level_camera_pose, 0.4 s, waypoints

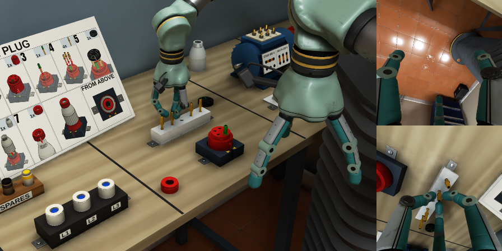R -32 655 1123, 0 100 1, -67 0 74, 16, tips 0 -16 146, 14 8 146, -14 8 147. L 168 424 589, 0 100 0, -7 0 100, 142, tips 0 82 147, 71 -41 147, -71 -41 147. Camera 729, 1 53 85, 100 -2 0
R492664531500600501433500574016t500500500i500500500m500500500 L542606397500600500493500600142t500500500i500500500m500500500

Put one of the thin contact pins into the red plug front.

R492664531500600501433500574005t500507499i492496498m508495497
